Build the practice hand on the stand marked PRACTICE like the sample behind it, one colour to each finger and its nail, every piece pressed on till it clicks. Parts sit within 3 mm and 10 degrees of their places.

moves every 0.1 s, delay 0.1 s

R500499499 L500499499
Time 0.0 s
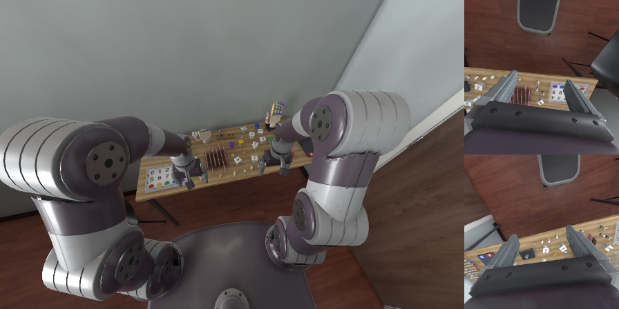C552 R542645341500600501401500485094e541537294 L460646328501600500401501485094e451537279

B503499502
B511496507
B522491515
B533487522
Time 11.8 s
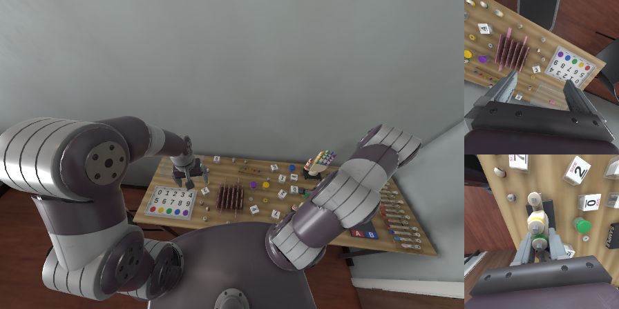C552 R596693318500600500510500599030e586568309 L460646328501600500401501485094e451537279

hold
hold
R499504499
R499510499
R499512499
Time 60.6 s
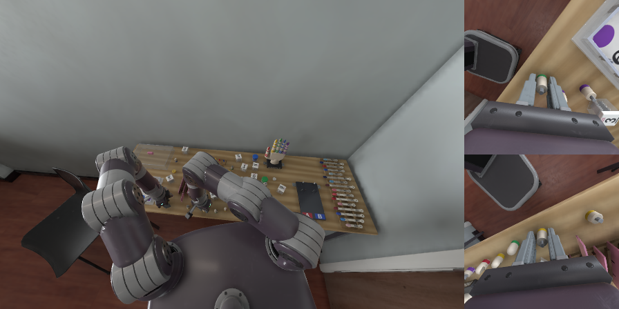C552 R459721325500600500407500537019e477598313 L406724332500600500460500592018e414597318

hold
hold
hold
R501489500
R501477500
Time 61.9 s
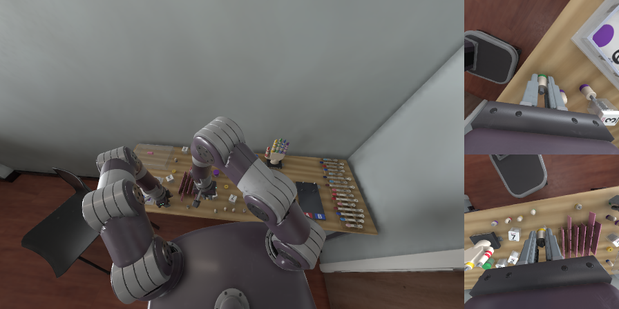C552 R473678328499600500400499494018e496559308 L406724332500600500460500592018e414597318

R547466509500460499500
R550472510500459499500
R553481510500459499500
R556488511500459499500
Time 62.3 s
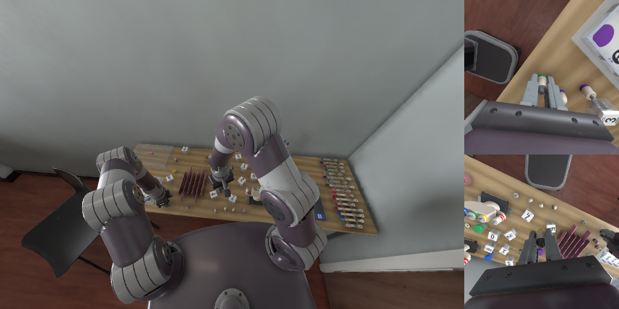C552 R490667332499600500416499446018e509550307 L406724332500600500460500592018e414597318

R557498512500459499500
R557507513500460499500
R554515514500463499500
R550519514501467499500
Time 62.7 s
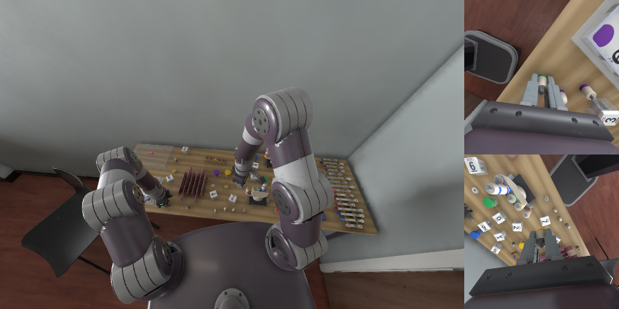C552 R515669338499600499464499407018e525548313 L406724332500600500460500592018e414597318

R539517511501475499500
R527513507501483499500
R514506504500491499500
R505502501
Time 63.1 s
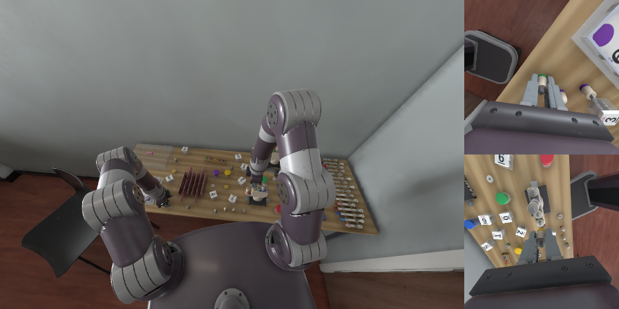C552 R526674341500600500489500401018e531551319 L406724332500600500460500592018e413597318

hold
hold
hold
hold
R501506499
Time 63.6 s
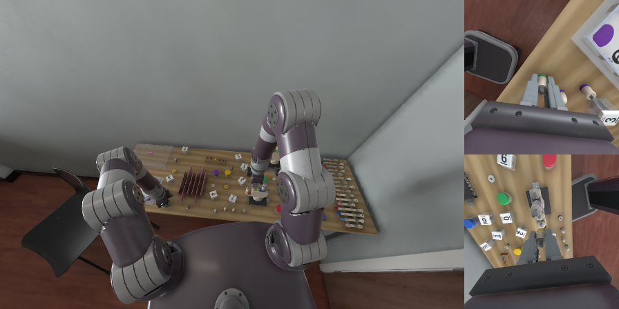C552 R527674342500600500490500401018e531552320 L406724332500600500460500592018e414597318

R502513499501501500500
R502517499
R502517499
R501515499
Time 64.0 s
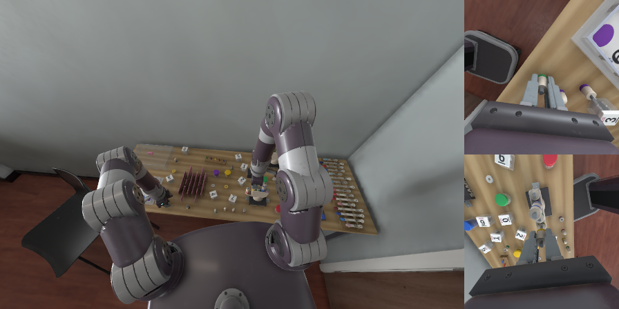C552 R527680342500600500489500401018e531557325 L406724332500600500460500592018e414597318

R501512499
R501507499
hold
hold
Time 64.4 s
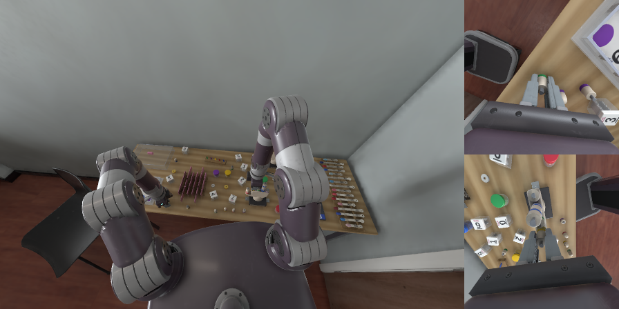C552 R528684342500600500489500401018e531559327 L406724332500600500460500592018e414597318

hold
R501504499
R501508499
R501509499
R501511499
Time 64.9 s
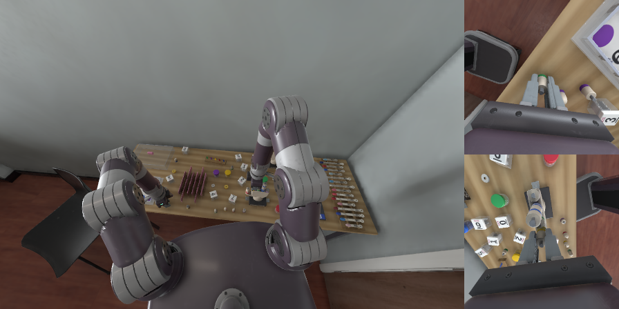C552 R528685342500600501489501401018e531560328 L406724332500600500460500592018e414597319

hold
hold
R501505499
R501502499499500500510
